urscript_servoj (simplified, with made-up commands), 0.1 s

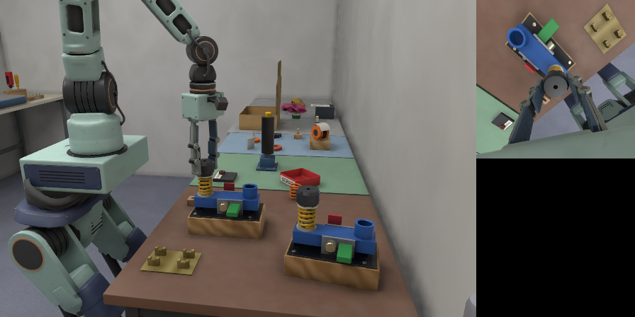R joints -101 -15 -92 141 -22 41 57, 307 22 176, -1 1 -100, -49 -87 0, 48. Torso joints 329. Base. Camera 545 -907 483, -15 94 -29, 99 16 -1
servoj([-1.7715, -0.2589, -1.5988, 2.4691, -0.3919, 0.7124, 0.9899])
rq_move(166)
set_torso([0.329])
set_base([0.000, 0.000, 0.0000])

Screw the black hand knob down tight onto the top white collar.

servoj([-1.8174, -0.1383, -1.6872, 2.4725, -0.2207, 0.6702, 1.2792])
rq_move(176)
